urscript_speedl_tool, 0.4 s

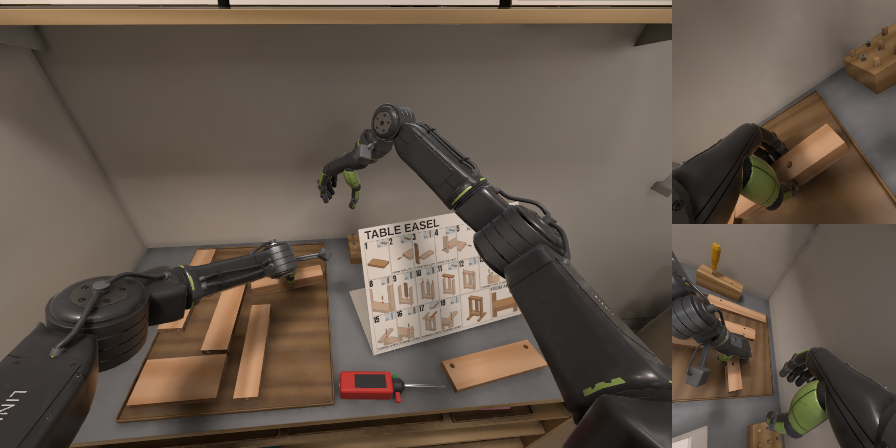R 8 362 558, 0 100 0, -89 0 45, 52, tips 15 14 124, 21 80 126, 4 81 125, -13 80 122, -28 83 109. L -131 596 521, -2 100 7, 22 8 -97, 34, tips 16 -24 124, 20 -72 125, 4 -73 125, -13 -72 121, -28 -70 109. Base. Head -13 38. Camera 636, 0 62 79, 100 0 0

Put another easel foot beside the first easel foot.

speedl(in_tool([0.000, 0.000, 0.000, 0.00, 0.00, 0.00]), a=5) # right
rq_move(117) # right
set_thumb([0.000, 0.000, 0.000]) # right
set_index([0.000, 0.000, 0.000]) # right
set_middle([0.000, 0.000, 0.000]) # right
set_ring([0.000, 0.000, 0.000]) # right
set_little([0.000, 0.000, 0.000]) # right
speedl(in_tool([0.000, 0.001, 0.001, 0.00, 0.00, 0.00]), a=5) # left
rq_move(151) # left
set_thumb([0.001, 0.104, 0.040]) # left
set_index([0.001, -0.072, 0.020]) # left
set_middle([0.000, -0.031, 0.008]) # left
set_ring([0.000, -0.027, 0.005]) # left
set_little([0.000, -0.010, 0.000]) # left
set_base([0.000, 0.000, 0.000])
set_head([0.00, 0.00])
